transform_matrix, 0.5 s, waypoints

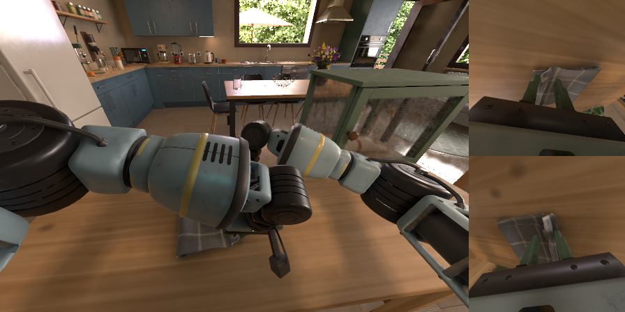R 564 -41 837, -10 38 -92, 3 -92 -39, 30. L 441 -43 837, 27 32 -91, -3 95 32, 30. Base. Head -8 35. Camera 235 -12 1214, 81 -11 -57, -14 -99 0
right matrix: 0.994 0.031 -0.103 0.564 0.068 -0.922 0.382 -0.041 -0.083 -0.386 -0.919 0.837; gripper: 0.030
left matrix: -0.964 -0.030 0.266 0.441 0.059 0.945 0.320 -0.043 -0.261 0.324 -0.909 0.837; gripper: 0.030
base: 0.000 0.000 0.000
head: -0.141 0.610

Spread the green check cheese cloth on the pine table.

right matrix: 0.994 0.006 -0.105 0.563 0.031 -0.970 0.240 -0.082 -0.100 -0.242 -0.965 0.851; gripper: 0.037
left matrix: -0.964 -0.030 0.263 0.440 0.017 0.985 0.175 -0.070 -0.264 0.173 -0.949 0.851; gripper: 0.037
head: -0.140 0.612
